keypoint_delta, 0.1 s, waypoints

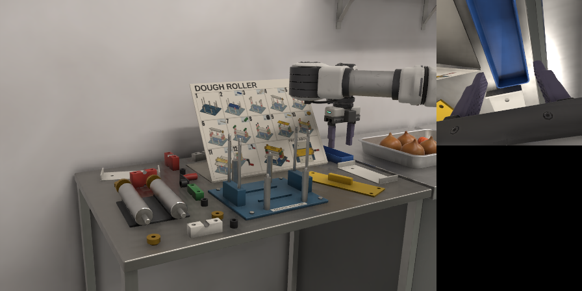R 402 337 1339, 0 100 0, 89 0 45, 65. Base. Camera 400, 0 25 97, 100 0 0

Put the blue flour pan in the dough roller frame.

R499530497500500499500500501
